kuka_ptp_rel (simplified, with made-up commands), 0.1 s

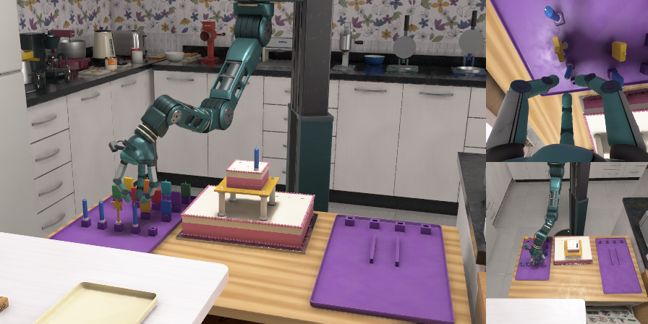R joints -56 41 69 -24 -70 -145, 448 472 109, 9 10 -99, -92 -37 -12, 31, tips 0 -24 152, 21 12 153, -20 12 152. Torso joints 688. Base. Camera 347 1959 653, -11 -95 -29, -99 12 1

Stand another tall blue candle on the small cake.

PTP_REL {A1 0.20, A2 0.15, A3 -0.64, A4 -0.12, A5 0.51, A6 0.36}
GRIP(30.9)
